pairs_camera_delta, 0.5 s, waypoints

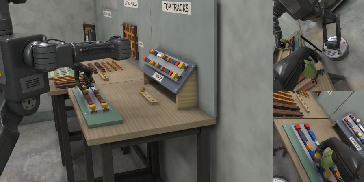R -261 -22 1745, 5 96 28, 69 -24 68, 19, tips 14 30 125, 24 63 125, 6 64 125, -10 42 56, -22 42 51. L -529 -70 1969, 6 96 28, -20 -26 94, 30, tips 15 -24 124, 24 -69 125, 6 -70 125, -10 -40 66, -21 -39 60. Base. Camera 516, -6 -96 -28

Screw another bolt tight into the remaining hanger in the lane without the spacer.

R: position x=+1 y=+1 z=-1 rotation rx=-2.0 ry=-29.9 rz=-9.1 grip=+12 thumb thumb_x=+1 thumb_y=-7 thumb_z=+0 index index_x=+0 index_y=+6 index_z=+0 middle middle_x=+0 middle_y=+6 middle_z=+0 ring ring_x=+0 ring_y=-2 ring_z=+6 little little_x=+1 little_y=-2 little_z=+4 | L: position x=+1 y=+0 z=-1 thumb thumb_x=+0 thumb_y=+0 thumb_z=+0 index index_x=+0 index_y=+0 index_z=+0 middle middle_x=+0 middle_y=+0 middle_z=+0 ring ring_x=+0 ring_y=+0 ring_z=+0 little little_x=+0 little_y=+0 little_z=+0 | base forward=+0 left=+0 turn_left=+0.0
